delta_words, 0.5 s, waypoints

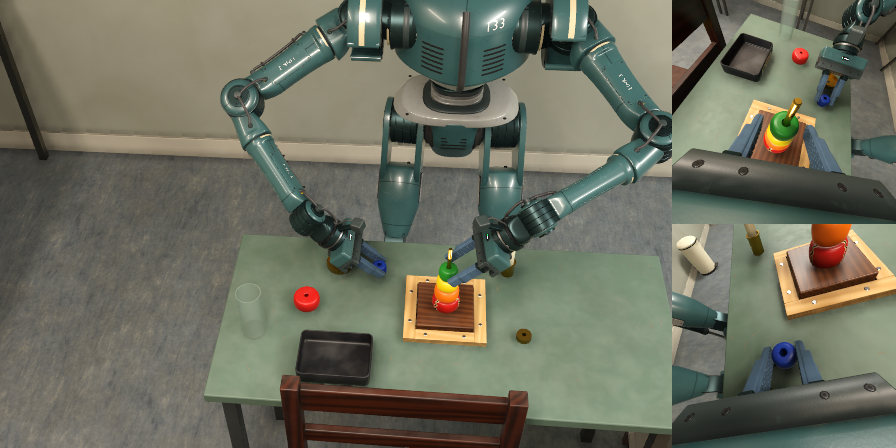R 47 1441 1264, 73 68 -8, -12 1 -99, 31. L 195 1321 1148, -73 68 0, 1 1 100, 57. Base. Camera 1464, -2 72 70, 100 3 0

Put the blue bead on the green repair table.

R tipaway 0 close 10 L left 10 down 4 tipaway 0 B500500500
